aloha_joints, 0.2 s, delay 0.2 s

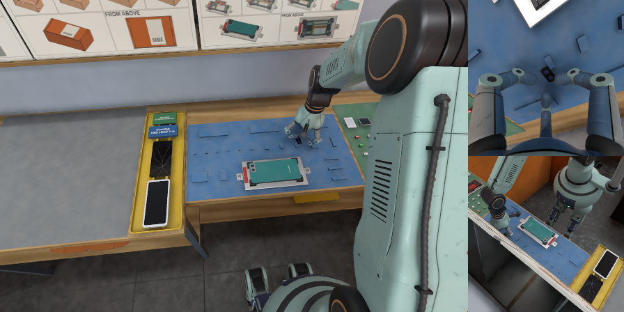R joints 10 35 96 2 40 -41, 499 -93 846, 0 0 -100, 87 49 0, 32, tips 0 -24 132, 20 12 132, -21 12 133. Torso joints 254. Base. Camera 42 203 1488, 53 -6 -85, -10 -99 0
[0.175, 0.619, 1.679, 0.040, 0.692, -0.716, 0.22, 0.000, -0.024, 0.132, 0.020, 0.012, 0.132, -0.021, 0.012, 0.133, 0.254, 0.000, 0.000, 0.000]

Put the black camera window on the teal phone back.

[0.174, 0.637, 1.676, 0.039, 0.677, -0.750, 0.23, 0.000, -0.024, 0.133, 0.021, 0.012, 0.132, -0.021, 0.012, 0.133, 0.254, 0.000, 0.000, 0.000]
